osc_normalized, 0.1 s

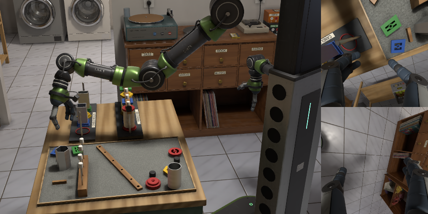R 384 -302 759, 50 -13 -86, 83 -22 51, 126, tips 0 -75 146, 12 74 147, -12 74 147. L 460 740 933, 1 -2 -100, -48 88 -2, 63, tips 0 41 145, 12 -40 147, -12 -40 147. Base. Camera -963 1337 1717, 71 -55 -44, -62 -79 -1

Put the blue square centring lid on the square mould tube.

[0.000, 0.000, 0.000, 0.000, 0.000, 0.000, -1.00, 0.000, 0.000, 0.000, 0.000, 0.000, 0.000, 0.000, 0.000, 0.000, -0.070, 0.078, -0.059, -0.002, 0.004, 0.058, -0.01, 0.000, 0.000, 0.000, 0.000, 0.000, 0.000, 0.000, 0.000, 0.000, 0.000, 0.000, 0.000]
